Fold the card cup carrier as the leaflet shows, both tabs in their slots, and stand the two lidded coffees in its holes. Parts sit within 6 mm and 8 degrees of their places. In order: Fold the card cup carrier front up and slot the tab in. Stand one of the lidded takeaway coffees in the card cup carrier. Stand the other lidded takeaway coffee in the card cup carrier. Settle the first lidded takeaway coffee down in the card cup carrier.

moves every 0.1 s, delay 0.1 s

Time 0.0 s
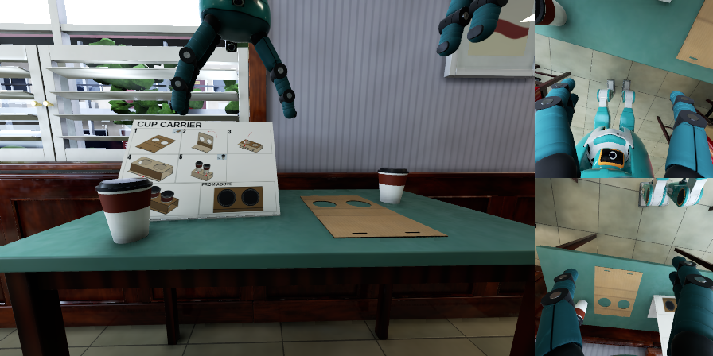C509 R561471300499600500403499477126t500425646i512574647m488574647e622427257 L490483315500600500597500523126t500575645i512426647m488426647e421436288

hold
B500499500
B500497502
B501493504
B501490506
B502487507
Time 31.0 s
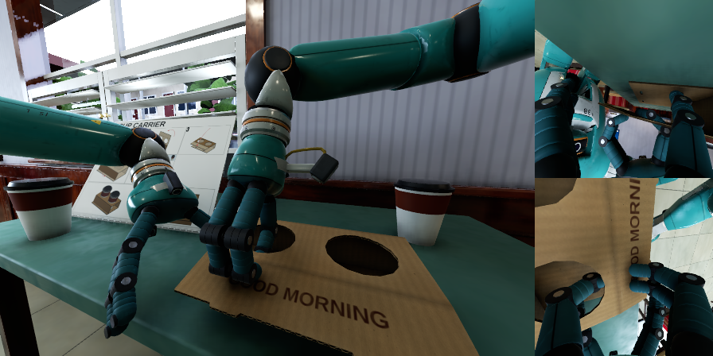C509 R494530294490596473466471411016t500480633i512514629m488514629e571458323 L479535300558564449558512581126t500575646i512426647m488426647e392483280

R500499503518500494500t500506495
R500499503518500493500t500508493i500501502m500500502 Lt500495501
R500498503519500493500t500510492i500501503 Lt500496501
R500498503519500493500t500511491m500501504
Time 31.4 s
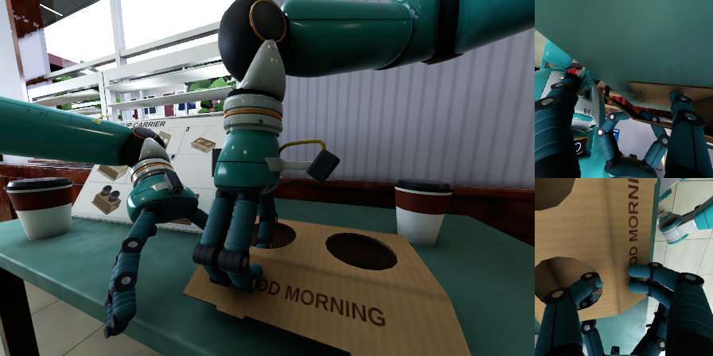C509 R494531296499600498464497407017t500479634i512513628m488513628e562452323 L479535300558564449558512581126t500575646i512426647m488426647e392483279

R500499503519500493500t500511490i500502504m500502504
R500499504519499493500t500511489i500503504e462485495 Lt500496501
R501500504520499493500t500511490i500502504m500502504e461485494
R501500504519500493500t500509491m500501503 Lt500497501
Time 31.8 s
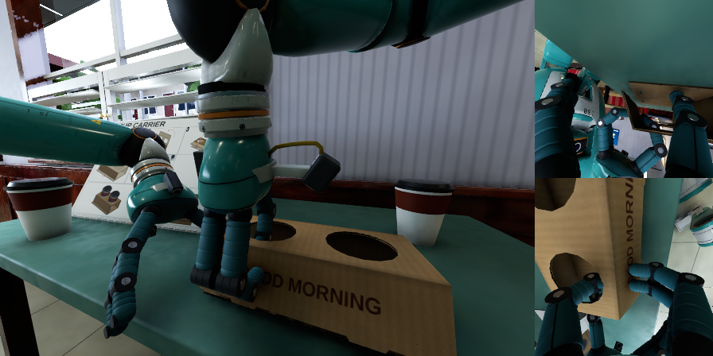C509 R495531298508597524466525410014t500485628i512516632m488515631e548447322 L479535300558564449558512581126t500575645i512426647m488426647e392483279

R500501504519500492500t500508493
R500501504519500492500t500506495i500499500 Lt500496502
R500502503518500493500t500505497i500498499m500499500
R500502502517500494500t500503498m500498499 Lt500495502
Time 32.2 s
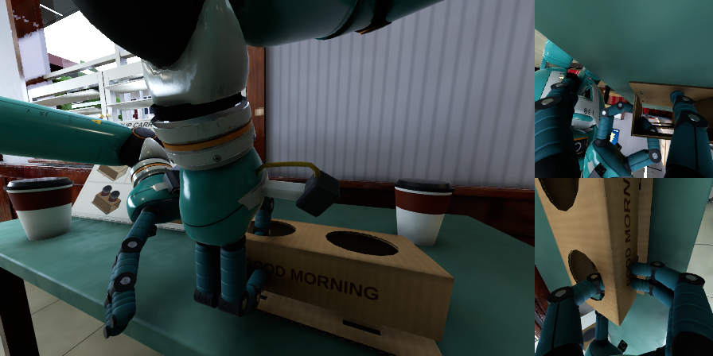C509 R496531300518586548469551420011t500488625i512517633m488516633e531445318 L479535300558564449558512581126t500575645i512426647m488426647e392483279

R500502502513499495500t500502499i500497498 Lt500495502
Rt500502500m500497498
Rt500501500 Lt500494502
Rt500501501i500497499
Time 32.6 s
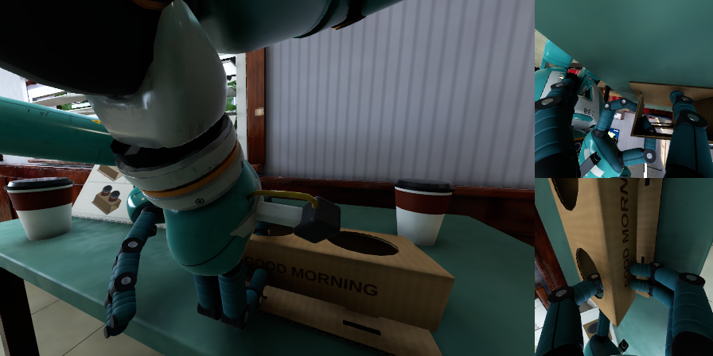C509 R496532300521579557472561426010t500488627i512515631m488515632e524446315 L479535300558564449558512581126t500575645i512426647m488426647e392483279

Rt500500501i500497499m500498499 Lt500494503
Rt500500501m500498498
Rt500500501
Rt500499500
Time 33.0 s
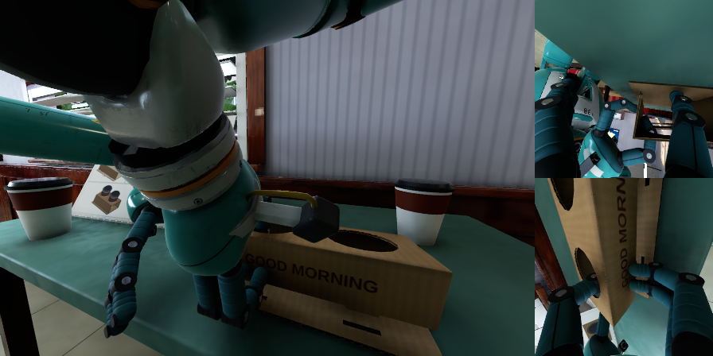C509 R496532300521579557472561426011t500487629i512514630m488514631e524446315 L479535300558564449558512581126t500574646i512426647m488426647e392483280

hold
Rm500499500 Lt500495502
Rt500501500 Lt500495501
R500502500499500500500m500501501 Lt500496501
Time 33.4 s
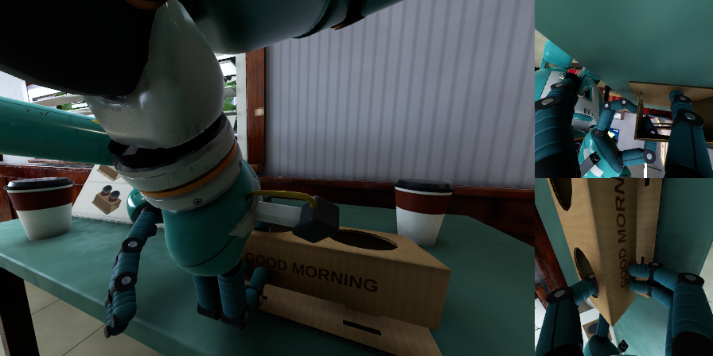C509 R496532300521579557472561426012t500484630i512514630m488513630e524446315 L479535300558564449558512581126t500574646i512426647m488426647e392483279

R500506500494501502500
R500509500490501504500
R500508501493501503500t500501499
R500506501 Lt500496502
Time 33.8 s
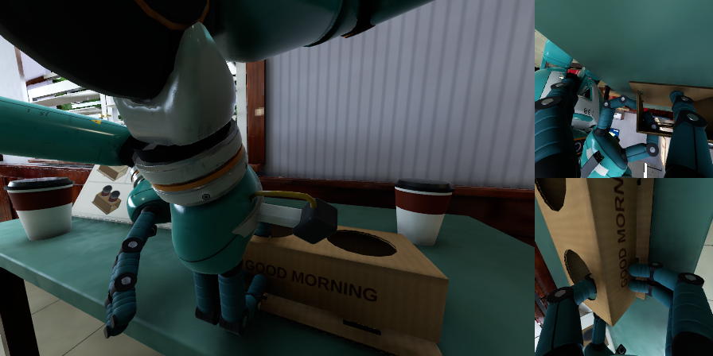C509 R496534300519585549469552421012t500485630i512514630m488514630e529448318 L479535300558564449558512581126t500575646i512426647m488426647e391483279

R500505501
R500504500
R500502499i500499500 Lt500496501
R499502499
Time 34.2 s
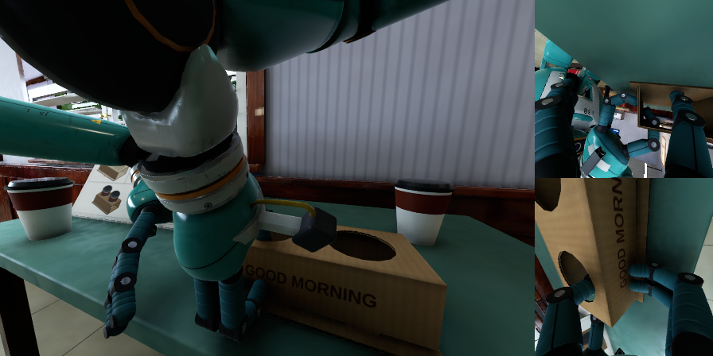C509 R496536300519585549468552421012t500484630i512513630m488514631e529449318 L479535300558564449558512581126t500575646i512426647m488426647e392483279

R499502498i500500501 Lt500497501
hold
Rt500502499i500501501
R500500501
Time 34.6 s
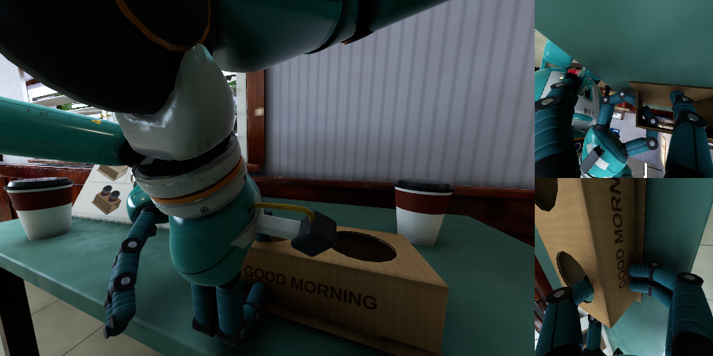C509 R495536299519585549469552421013t500484630i512513630m488514631e528449318 L479535300558564449558512580126t500575645i512426647m488426647e392483280

hold
hold
R500497501
R500495501
R501496504497500501500
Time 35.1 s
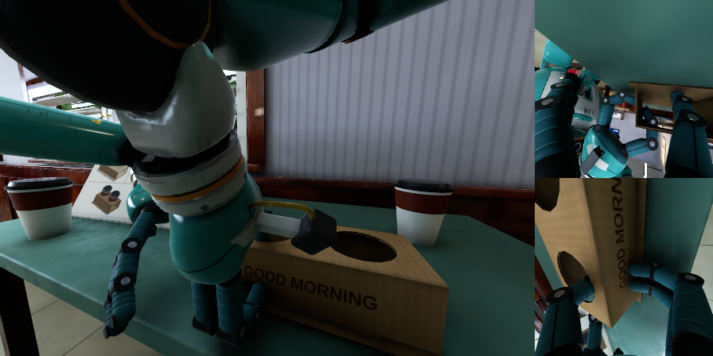C509 R495535299519586548469552420013t500485629i512515631m488515631e529448318 L479535300558564449558512580126t500575645i512426647m488426647e392483279

R502499506495500502500
R502501506
R501501503
Rm500499500
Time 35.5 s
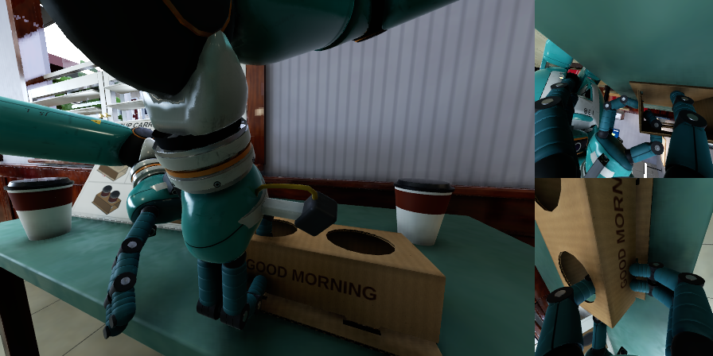C509 R496534300517588544468547418012t500485629i512515631m488515631e534448319 L479535300558564449558512581126t500575645i512426647m488426647e392483279

hold
R500501501501500499500
R500501501506500497500i500499500
R500501500511500496500t500500501
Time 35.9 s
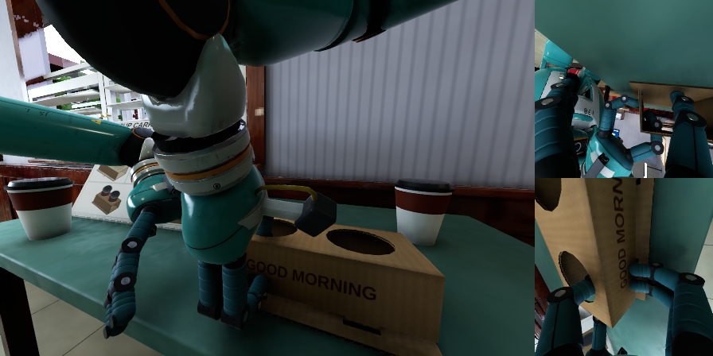C509 R496534300518587546468549419012t500485629i512515631m488515631e533448319 L479535300558564449558512580126t500575645i512426647m488426647e392483279

R500501500509500497500
Re489499495
hold
Rt500501499m500498499
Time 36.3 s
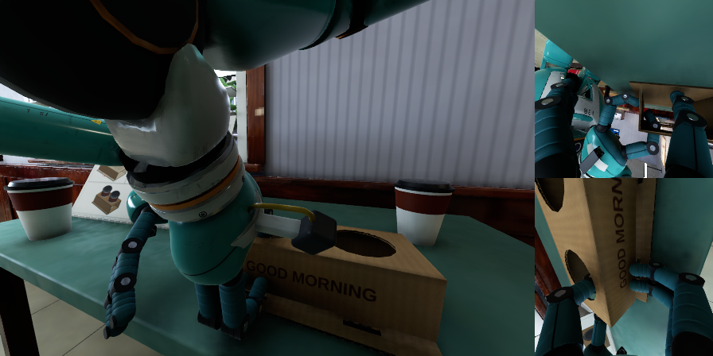C509 R496535300521582554470558424014t500484630i512515631m488515631e525448317 L479535300558564449558512580126t500575646i512426647m488426647e392483279

R500501501501500499500i500498500
R500502500502500499500
R500503499503500499500
R500503500t500502499i500499500
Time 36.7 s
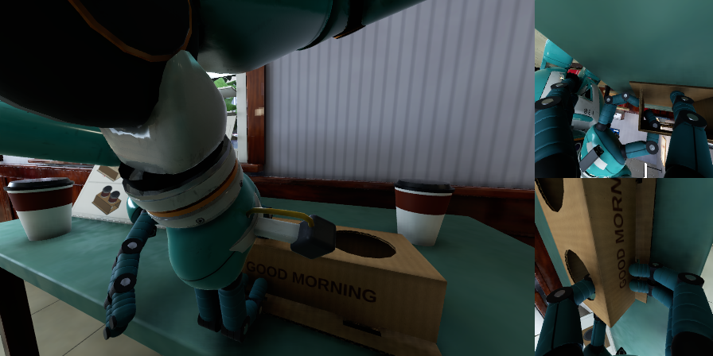C509 R496535300522580556470560426013t500484630i512514631m488514630e524449316 L479535300558564449558512580126t500575645i512426647m488426647e392483279

R500503500t500502498
R500503501501500500500m500499500
hold
R500502500
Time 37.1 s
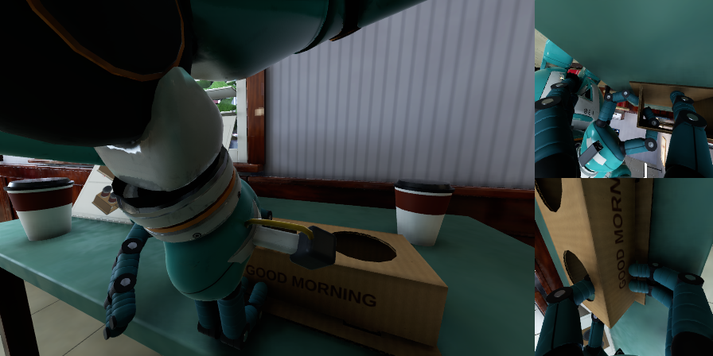C509 R496536300522579557471561426012t500484629i512514630m488513630e523450316 L479535300558564449558512580126t500575645i512426647m488426647e392483279

R500502499m500500501
R500502498
hold
hold
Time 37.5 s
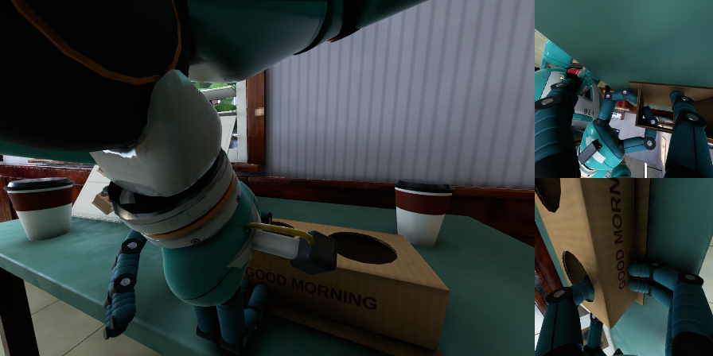C509 R496537299522579557471561426013t500484629i512514631m488514631e522450316 L479535300558564449558512580126t500575646i512426647m488426647e392483279

R500500501 Lt500497501
Rt500502500m500500501
hold
Ri500500499
Rt500502499
R500500501500500500500t500498500i500504500m500505500
R500498502497500501500t500491500i500510501m500512500
R500496502495499502500t500489500m500513499 Lt500496502
R500497502496499501500i500507500m500507499
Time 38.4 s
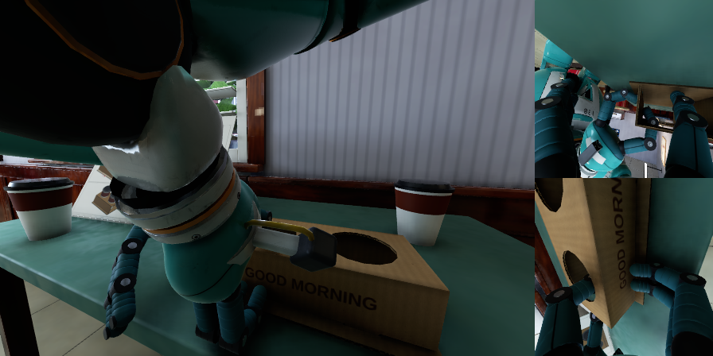C509 R496536300522581555470559425018t500482630i512517631m488518631e524450316 L479535300558564449558512580126t500575645i512426647m488426647e392483279

Rt500497500m500501500
hold
hold
R501497501494501503500t500498500i500503500m500502500
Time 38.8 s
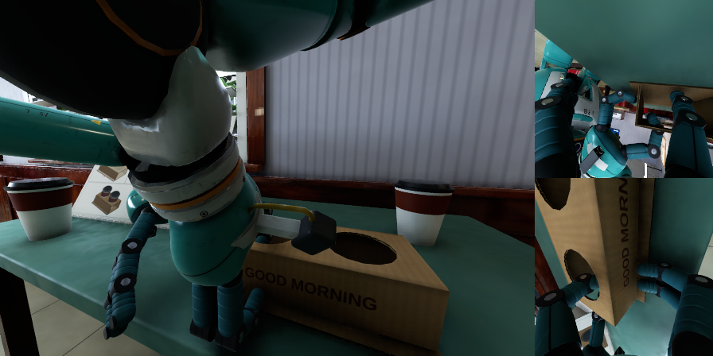C509 R496535300520583552471556423032t500475630i512524631m488524631e526449317 L479535300558564449558512580126t500575646i512426647m488426647e392483279

R501494503487501505500t500490502i500511504m500511504
R502490504484500506500t500487509i500519515m500520515
R501485503485500505500t500479515i500524515m500525515
R500477502486500505500t500475513i500523510m500523510 Lt500497501
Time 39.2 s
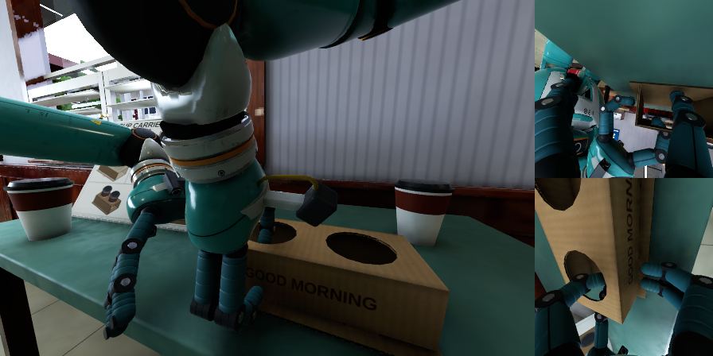C509 R496533300515591539467542415049t500467632i512533636m488533636e538447320 L479535300558564449558512580126t500575646i512426647m488426647e392483279

R500471501488500505500t500479507 L499507498
R502470502492500502500i500511501m500510501 L500499499
R506472504496498499500t500495500 L501491500495501504500t500497501
R519477511497494496500t500498499e528486494 L497488504
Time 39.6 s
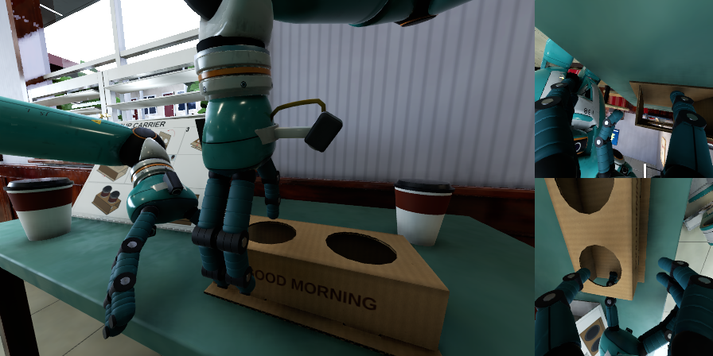C509 R496521300509597523465525410097t500442646i512556646m488556646e553441320 L479535300557564448558514580126t500575646i512426647m488426647e392483280

R535482518495489493500t500498500e541492493 L491489510t500501499
R544486522494486491500e549498492 L483489517t500502499
R547488524493485490500e548501490 L478485522
R549488525493485489500e546501487 L481479519
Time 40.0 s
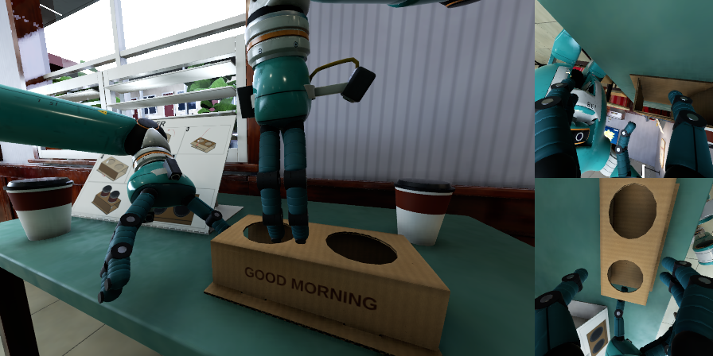C509 R512512308515597517484519403103t500439645i512560647m488559647e576437316 L474529305555563446558517579126t500574646i512426647m488426647e393479281

R549488525494486490500e543503485 L487475512t500501500
R549488524494487491500e541504483 L488478508502500499500
R549488523495488492500e538502480 L487483507503501499500
R549488522495490492500 L485487506503501499500
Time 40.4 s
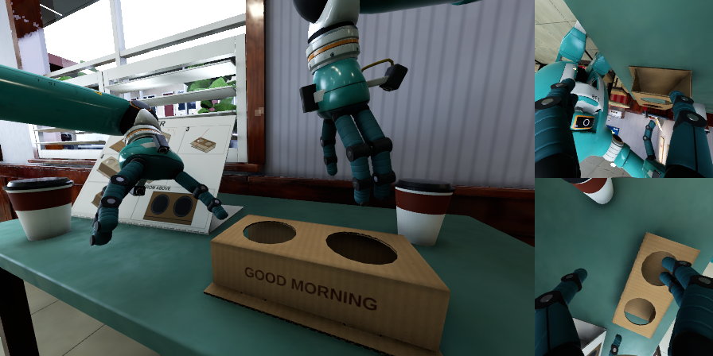C509 R531507317524596512504511401104t500439645i512560647m488559647e590439310 L468520310556564447558516580126t500575646i512426647m488426647e392475281

R550487522496491493500 L487489505503500498500
R550488522497491494500 L492494503
R549490520497492494500
R539495516497494495500
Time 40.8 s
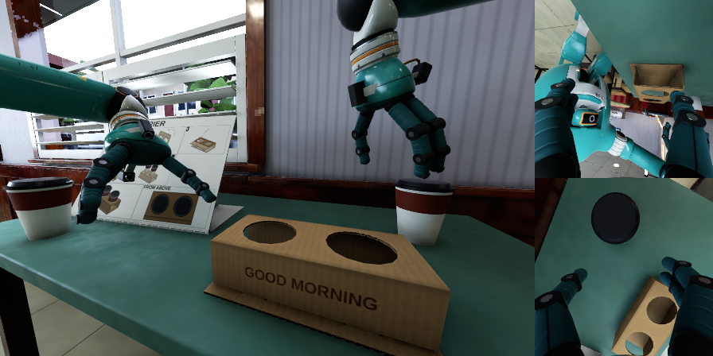C509 R553502327531595510519504402104t500439645i512560647m488559647e606441300 L463515313557564449559512580126t500575646i512426647m488426647e390473279

R524500511498496497500
R512502506499498498500
R506503502
hold
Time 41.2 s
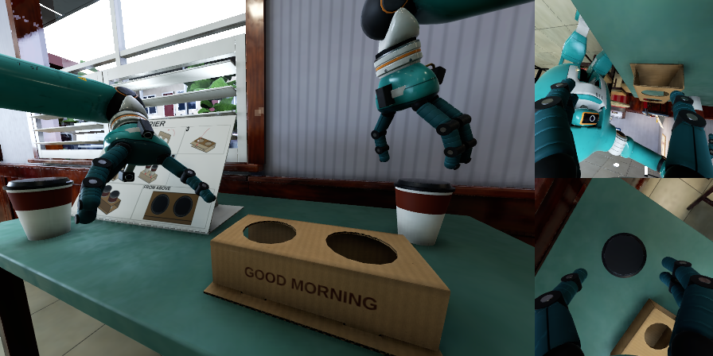C509 R566501332535593509526499403104t500439645i512560647m488559647e613443295 L463516313557564449559512580126t500575646i512426647m488426647e390473279

R500501500
hold
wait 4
R500499500
hold
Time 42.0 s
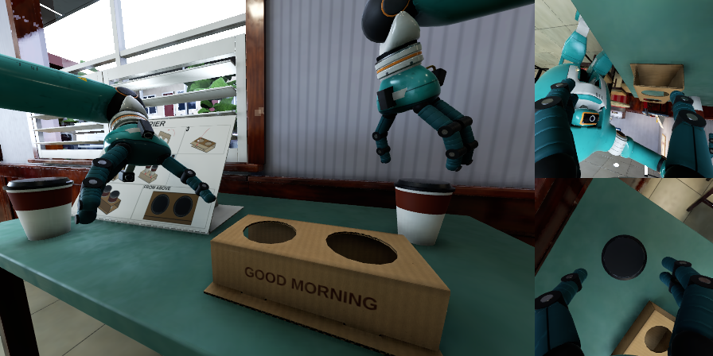C509 R566501332535593509526500403104t500439645i512560647m488559647e613443295 L463516313557564449559512580126t500575646i512426647m488426647e390473279

hold
hold
R501513500
R503525500500499500500
R507530501
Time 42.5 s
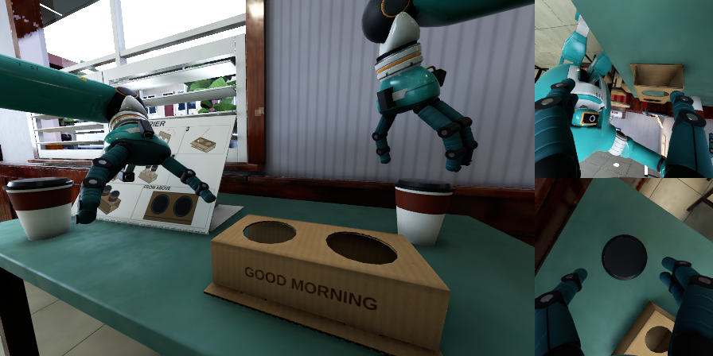C509 R567505332535593509526500403104t500439645i512560647m488559647e613445295 L463516313557564449559512580126t500575646i512426647m488426647e390473279

R510528502e504504497
R509524502
R507518502
R504512501
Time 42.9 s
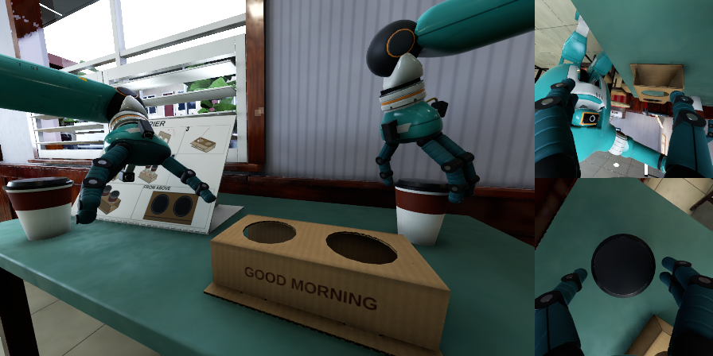C509 R570515333535593509526500404104t500439645i512560647m488559647e614446295 L463516313557564449559512580126t500575646i512426647m488426647e390473279

R502507500
hold
hold
Rt500506500i500496500m500496500
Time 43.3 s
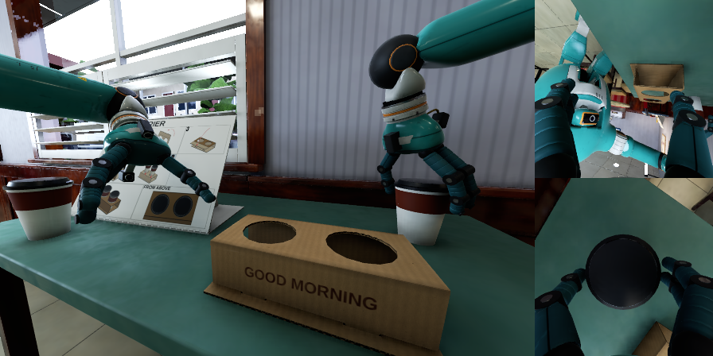C509 R571519333535593509526500404104t500439645i512560647m488559647e615447294 L463516313557564449559512580126t500575646i512426647m488426647e390473279

Rt500514500i500488500m500488500
Rt500513500i500488500
Ri500488500m500488500
Rt500504500i500488493m500488493
Rt500503500i500489491m500489491
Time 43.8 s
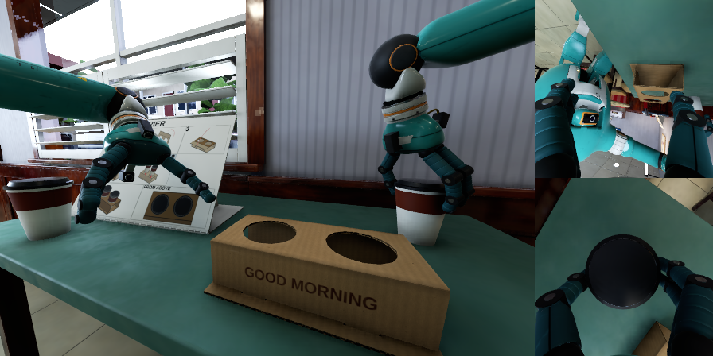C509 R571518333535593509526500404078t500452645i512547646m488547647e615447294 L463516313557564449559512580126t500575646i512426647m488426647e390473279

Rt500505497i500497498m500494493
Rt500499500i500497502m500500502
R500499500t500507501i500492503m500496504
Rt500511501i500485500m500489503
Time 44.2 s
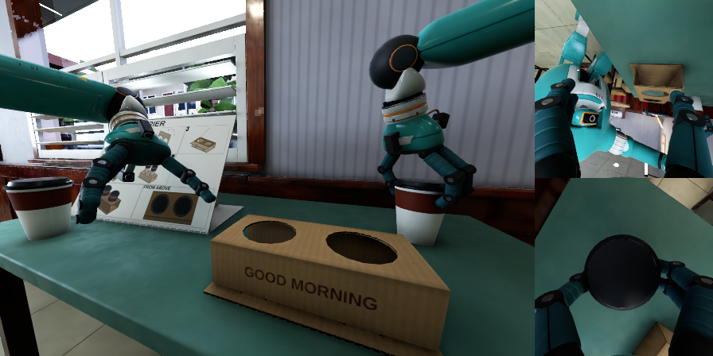C509 R571519333535593509526500404075t500451644i512544643m488542641e615447294 L463516313557564449559512580126t500575646i512426647m488426647e390473279

Rt500515500i500485499m500488500
Rt500517499i500483494m500486495
hold
hold
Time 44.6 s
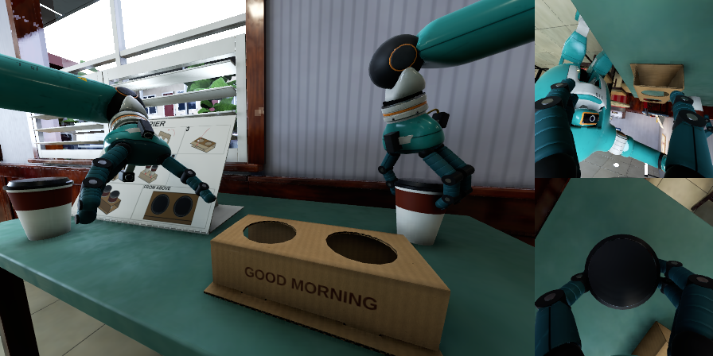C509 R571519333535593509526500404072t500453645i512543642m488540642e615447294 L463516313557564449559512580126t500575646i512426647m488426647e390473279

R500494500m500488496
R500486500
R497473498501501500500
R494463494500502500500
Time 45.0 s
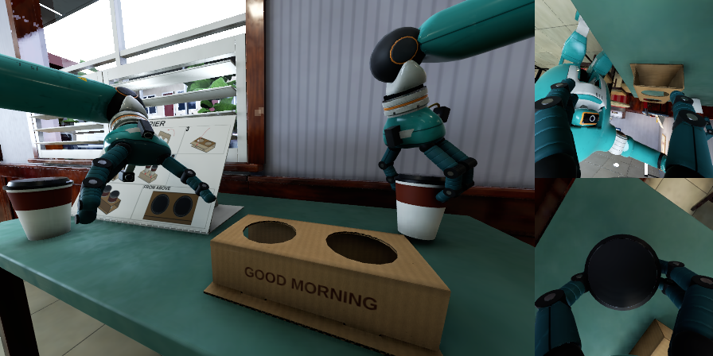C509 R571515333535593509526500404071t500453645i512543641m488539640e615447294 L463516313557564449559512580126t500575646i512426647m488426647e390473279

R489463489500503500500
R485469484500505500500
R478476478500506499500m500491499
R472481472500508499500
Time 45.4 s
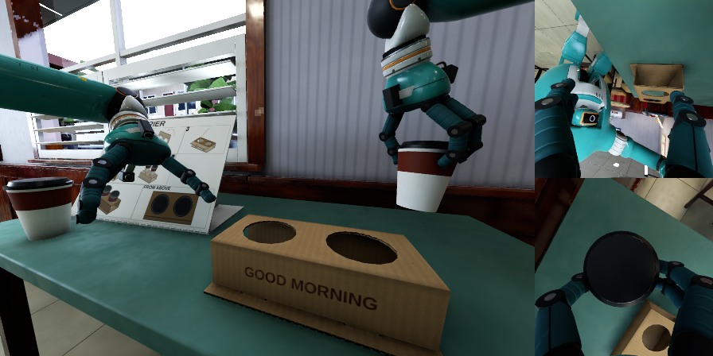C509 R564499326536593507520500402070t500453645i512542641m488538640e612442295 L463516313557564449559512580126t500575646i512426647m488426647e390473279

R468486470500509500500e478486515
R465491470500509500500e475483516
R463496471500509500500
R461499473500510500500
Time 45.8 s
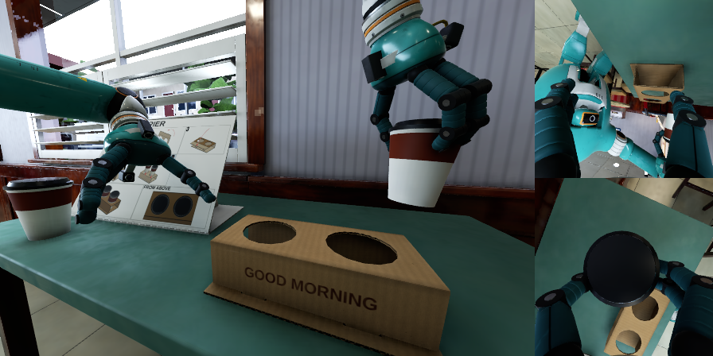C509 R549495313537593503507501400070t500453645i512543641m488538640e601436302 L463516313557564449559512580126t500575646i512426647m488426647e390473279

R459503477499510501500
R458506480499510501500e458490519
R462508482500509500500e460492516
R468508485500508500500e466494512
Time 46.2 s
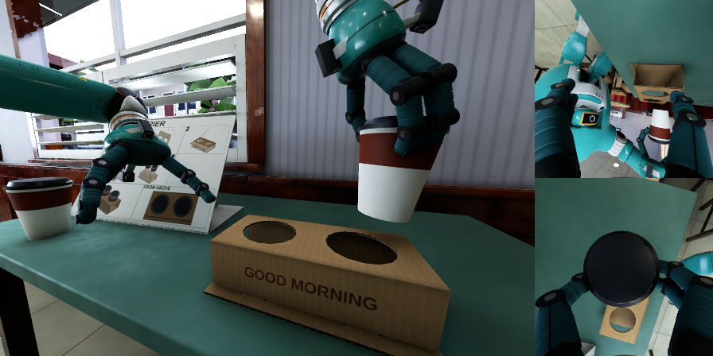C509 R532497303537593497492500400070t500453645i512543641m488538640e583432310 L463516313557564449559512580126t500575646i512426647m488426647e390473279

R480506491500505501500
R491503497500502501500
hold
R500500500
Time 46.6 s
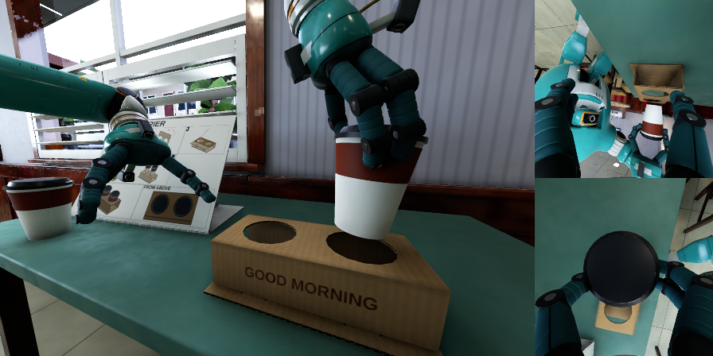C509 R526499301536593496487500401070t500453645i512543641m488538640e577431312 L463516313557564449559512580126t500575646i512426647m488426647e390473279

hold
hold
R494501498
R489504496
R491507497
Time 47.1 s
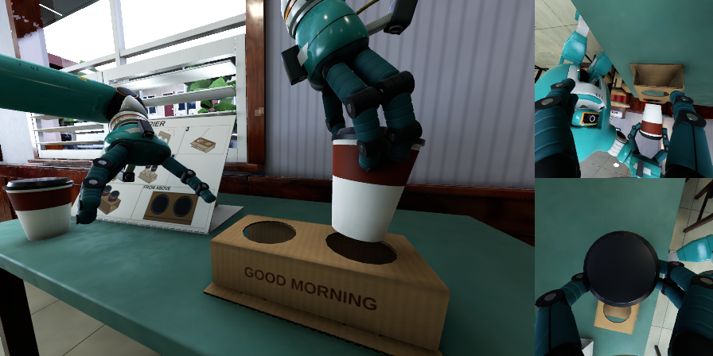C509 R524500300536593495488500401070t500453645i512543641m488538640e575432313 L463516313557564449559512580126t500575646i512426647m488426647e390473279

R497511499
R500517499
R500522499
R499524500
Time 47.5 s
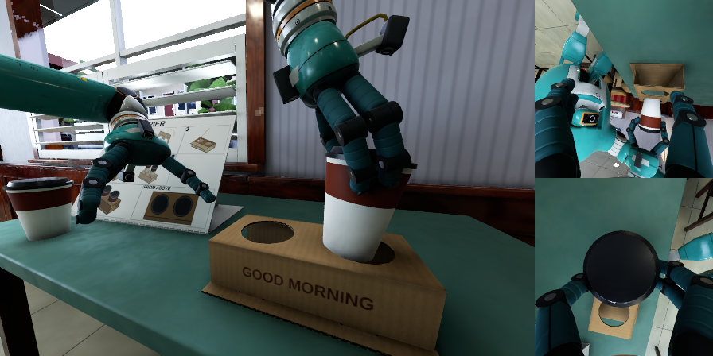C509 R523506300536593496487500401070t500453645i512542641m488538640e573434315 L463516313557564449559512580126t500575646i512426647m488426647e390473279

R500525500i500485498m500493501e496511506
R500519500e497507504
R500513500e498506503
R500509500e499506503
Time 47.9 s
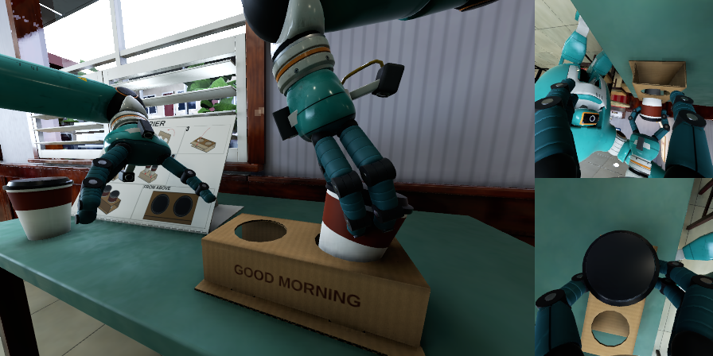C509 R523516300536593496487500401070t500453645i512542641m488537641e571439318 L463516313557564449559512580126t500575646i512426647m488426647e390473279

R500506499t500512499i500489498m500495499e500503502
R500503500t500504500i500496500m500498500
Rt500499500i500501501m500501501
R501502500t500498500i500503503m500502503
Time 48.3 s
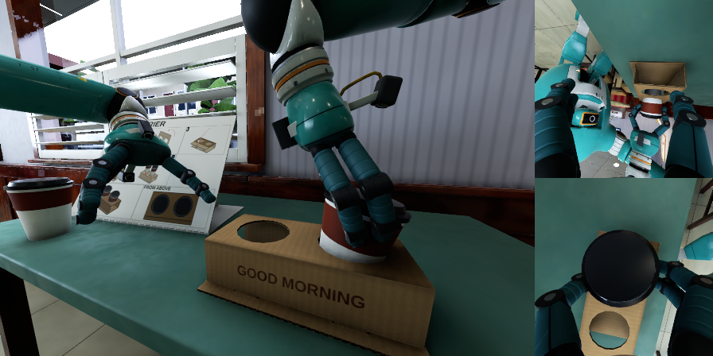C509 R523518300537593496487500401071t500452645i512542641m488538642e571440318 L463516313557564449559512580126t500575646i512426647m488426647e390473279

Rt500497500i500504505m500503505
Rt500496500i500504504m500504504
Rt500488500i500512503m500515503
Rt500491500m500515501
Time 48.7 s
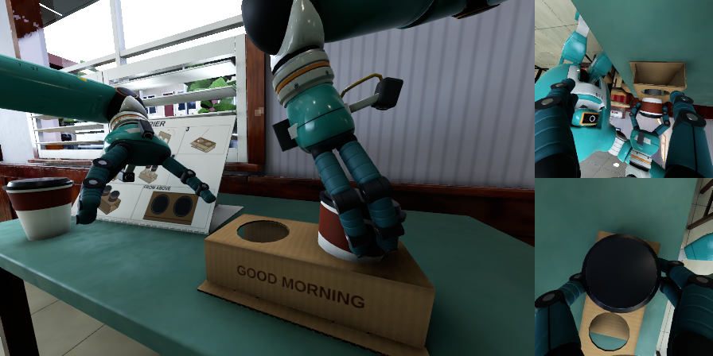C509 R523518300537593496487500401079t500449645i512547646m488542646e571441318 L463516313557564449559512580126t500575646i512426647m488426647e390473279

Rt500496500m500512500
Ri500503500
hold
hold
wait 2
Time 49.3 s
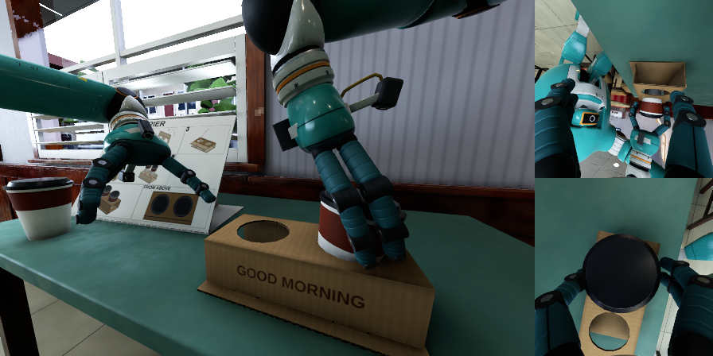C509 R523518300537593496487500401096t500443645i512556647m488556647e571441318 L463516313557564449559512580126t500575646i512426647m488426647e390473279

R498494500t500496500i500503500m500504500 L478492504503495505500t500492500i500509500m500509500
R495486501 L457483508505489510500t500488500i500512500m500512500
R489475501t500497500m500503500 L448478508506486511500i500511500m500511500
R487467501e493482494 L449480508505486511500t500495500i500499500m500499500
